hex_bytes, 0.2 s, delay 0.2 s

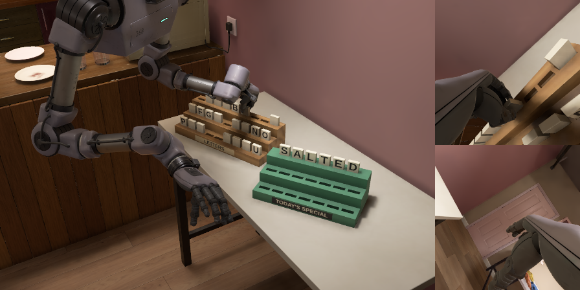R -49 751 893, 12 79 -60, 70 -49 -51, 96, tips 15 -12 123, 26 105 124, 5 106 125, -16 106 122, -40 102 103. L 75 832 1639, -23 94 26, -64 5 -76, 16, tips 15 -31 125, 22 -62 126, 5 -63 125, -11 -40 66, -27 -38 59. Base. Camera 965, -2 52 86, 100 4 0

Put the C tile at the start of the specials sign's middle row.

800800800800800800000800800800800800800800800800800800800800800800800800800800800800FFF8008008007FE81780180080E801800800800800800800800800800
